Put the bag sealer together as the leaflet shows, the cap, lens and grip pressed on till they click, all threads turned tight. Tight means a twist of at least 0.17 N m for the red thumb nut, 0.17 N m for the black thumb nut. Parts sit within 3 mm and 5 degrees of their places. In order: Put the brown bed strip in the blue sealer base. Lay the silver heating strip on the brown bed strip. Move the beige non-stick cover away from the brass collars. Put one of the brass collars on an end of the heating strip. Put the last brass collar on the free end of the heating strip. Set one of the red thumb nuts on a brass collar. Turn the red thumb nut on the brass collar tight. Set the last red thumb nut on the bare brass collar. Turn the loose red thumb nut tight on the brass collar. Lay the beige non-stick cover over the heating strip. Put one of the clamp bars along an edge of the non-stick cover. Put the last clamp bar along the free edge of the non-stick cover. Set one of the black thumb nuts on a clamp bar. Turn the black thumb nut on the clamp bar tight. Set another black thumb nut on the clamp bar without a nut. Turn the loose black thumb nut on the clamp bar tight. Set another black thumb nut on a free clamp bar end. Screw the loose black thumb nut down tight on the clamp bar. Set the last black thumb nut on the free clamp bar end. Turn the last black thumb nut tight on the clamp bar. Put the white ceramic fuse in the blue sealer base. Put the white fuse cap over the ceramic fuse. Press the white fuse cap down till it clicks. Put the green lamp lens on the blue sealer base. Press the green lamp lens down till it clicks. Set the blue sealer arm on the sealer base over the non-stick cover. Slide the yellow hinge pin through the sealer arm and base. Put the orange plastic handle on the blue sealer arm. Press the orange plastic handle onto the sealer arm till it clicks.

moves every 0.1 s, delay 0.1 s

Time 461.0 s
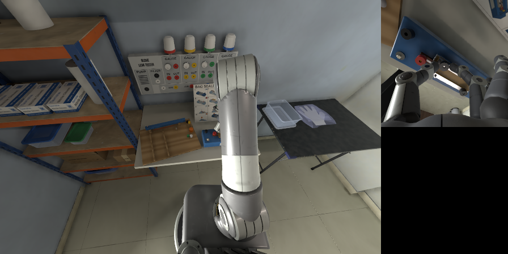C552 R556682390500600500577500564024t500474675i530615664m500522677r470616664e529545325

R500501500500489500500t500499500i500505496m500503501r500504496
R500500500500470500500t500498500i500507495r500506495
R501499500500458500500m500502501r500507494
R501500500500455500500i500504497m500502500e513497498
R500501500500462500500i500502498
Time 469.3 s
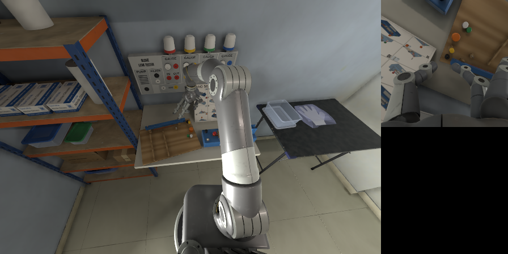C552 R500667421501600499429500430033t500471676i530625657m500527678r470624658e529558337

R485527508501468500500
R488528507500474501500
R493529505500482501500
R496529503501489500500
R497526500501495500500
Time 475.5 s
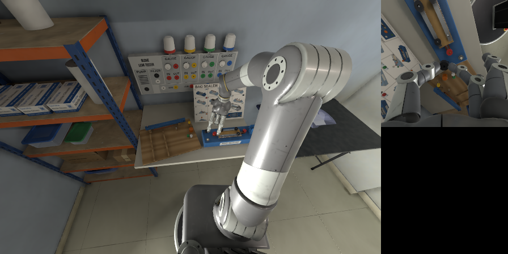C552 R548659385499600501461500408018t500477675i530595676m500518677r470595676e552531305

R525527481
R518531487499501499500
R510529493e511508512
R504523497
R502515498
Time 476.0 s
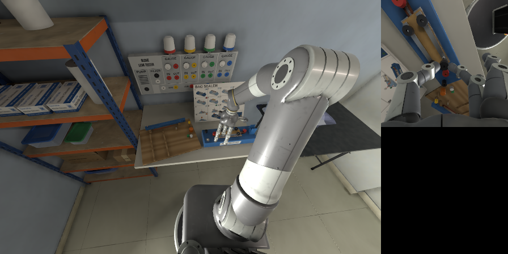C552 R557674378500600500459500409018t500477675i530595676m500518677r470595676e558535309

R500509499
R499504500
hold
R500500500
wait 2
R500502501
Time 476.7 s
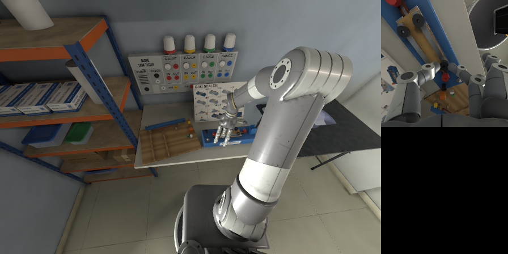C552 R557677378500600500459500409018t500477675i530595676m500518677r470595676e558536311

R500504501
R500507501500501500500
R500508501
R500507501
R501506501501500500500
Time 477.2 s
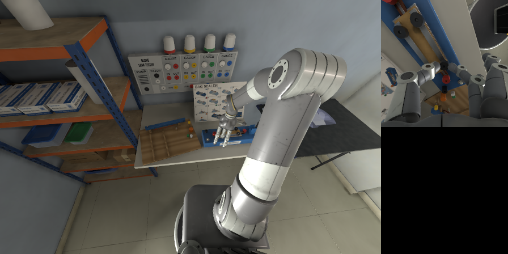C552 R557680379500600500458500409018t500477675i530595676m500518677r470595676e559537313

R500504500
R500502500
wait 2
Rt500504499m500491497
Rt500501500m500497499
Rt500499500m500501500
Rt500498500m500502500
Rt500497500m500503500
Rt500497500
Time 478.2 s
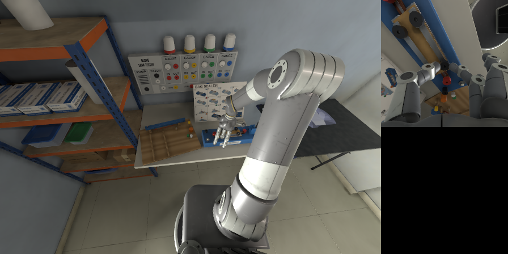C552 R557681379500600501458501409021t500477675i530595676m500522678r470595676e559538314

hold
Ri500507497m500502500r500507497
Ri500517491r500517491
Rt500499501i500520488r500517490
Rt500502501i500522484m500496500r500522484
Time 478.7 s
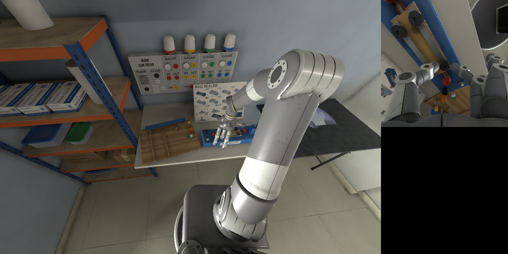C552 R557682379500600501458500409027t500475675i530609669m500525678r470609669e559538314

Rt500503501i500515488m500495500
Rt500499500m500499500
Rt500504499i500502498m500494498r500502498
Rt500509497i500494505m500486495r500497503
Rt500515495i500492506m500478491r500492506
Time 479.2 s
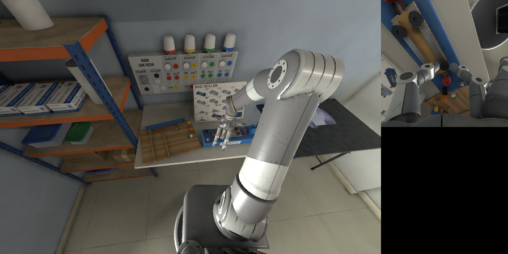C552 R557682379500600501458500409019t500477675i530622659m500520677r470623659e559538314

R500500500500501500500i500492506r500492506
R500501500500506500500t500513495i500492506r500492506
R500501500500514500500i500492505r500492505
R500501500500529500500i500492505m500480492r500492505
R500501500500543500500i500492505r500492505
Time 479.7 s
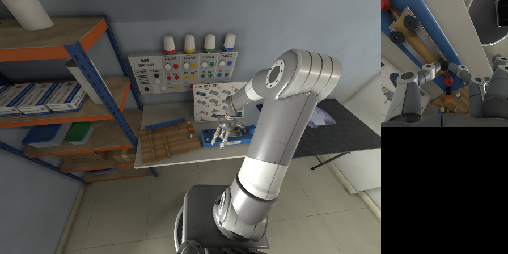C552 R557682379500600501437500422017t500479675i530609668m500519677r470610668e557538314

R500501500500549500500i500492505r500492505
R500501500500550501500i500492504r500492505
R501501500500551501500i500492504r500492504
R501501500499551500500i500493504r500493504
R500500500499550500500i500495503r500494503
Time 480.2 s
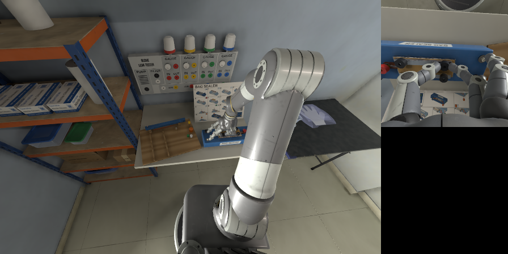C552 R557682379500600500400500508017t500479675i530598675m500519677r470599675e549537316

R500500500500550500500t500509497i500498501m500484494r500497501e481500503
R501501500500550500500t500503499i500501499m500495498r500501499
R500500500500543500500t500499500i500503498m500501500r500504498
R500499500500506500500t500498500m500502500
R499499500500465500500t500497500m500503500
